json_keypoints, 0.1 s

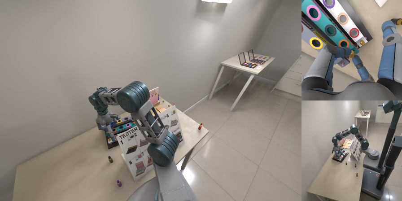R 568 184 127, 1 0 -100, -10 99 0, 10, tips 0 -15 156, 99 0 155, 0 14 157, -98 0 155. Base. Camera 17 127 758, 70 -33 -63, -43 -90 0
{"arm": {"points": [566.8, 183.2, 246.5, 569.2, 168.9, 126.5, 566.2, 198.8, 126.6], "thumb": [0.0, -15.0, 156.3], "index": [99.2, 0.0, 155.0], "middle": [0.0, 14.0, 157.0], "ring": [-97.7, 0.0, 155.5]}, "base": [0.0, 0.0, 0.000]}

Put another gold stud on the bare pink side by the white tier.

{"arm": {"points": [560.1, 129.9, 252.4, 559.7, 120.0, 132.4, 559.6, 140.0, 132.4], "thumb": [0.0, -4.9, 150.4], "index": [96.9, 0.0, 155.7], "middle": [0.0, -4.0, 147.0], "ring": [-97.3, 0.0, 155.7]}}
